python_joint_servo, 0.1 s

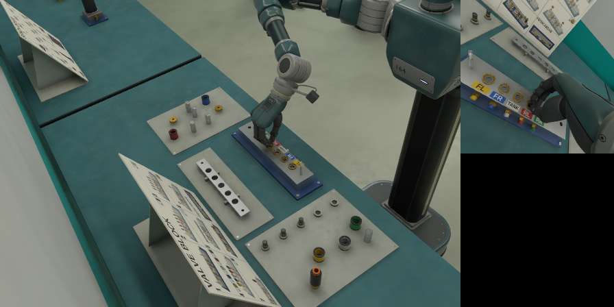R joints 98 64 -114 134 -137 67 -97, 451 -168 863, -1 0 -100, 100 0 -1, 3, tips 15 39 124, 23 59 125, 7 54 125, -10 42 57, -22 41 52. Torso joints 628. Base. Camera 957 577 1733, -31 -63 -71, -84 54 -11
arm.servo_j([1.709, 1.122, -1.990, 2.344, -2.398, 1.172, -1.693])
arm.gripper.move(0.003)
arm.move_thumb(0.015, 0.039, 0.124)
arm.move_index(0.023, 0.059, 0.125)
arm.move_middle(0.007, 0.054, 0.125)
arm.move_ring(-0.010, 0.042, 0.057)
arm.move_little(-0.022, 0.041, 0.052)
torso.move(0.628)
base.move(0.000, 0.000, 0.000)

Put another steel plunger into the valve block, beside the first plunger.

arm.servo_j([1.702, 1.122, -1.993, 2.342, -2.408, 1.168, -1.691])
arm.gripper.move(0.000)
arm.move_thumb(0.016, 0.045, 0.122)
arm.move_index(0.023, 0.055, 0.124)
arm.move_middle(0.007, 0.052, 0.124)
arm.move_ring(-0.010, 0.041, 0.058)
